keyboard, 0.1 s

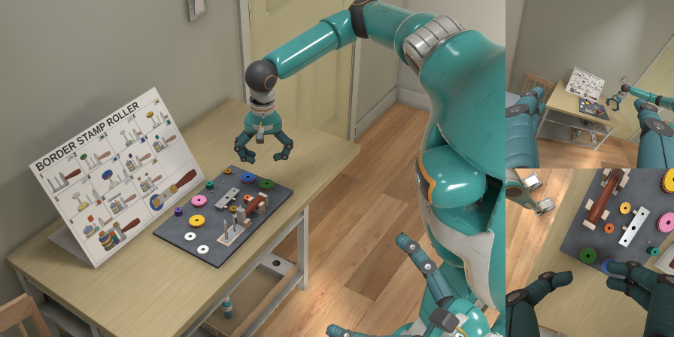R -17 897 1164, -1 100 0, -100 -1 6, 42, tips 0 -30 129, 12 29 131, -12 29 131. L 124 601 501, -69 7 72, 63 -43 65, 126, tips 0 75 145, 12 -74 147, -12 -74 147. Base. Camera 993, -3 62 78, 100 5 0

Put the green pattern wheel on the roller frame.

R> d1 f5 w1 q8
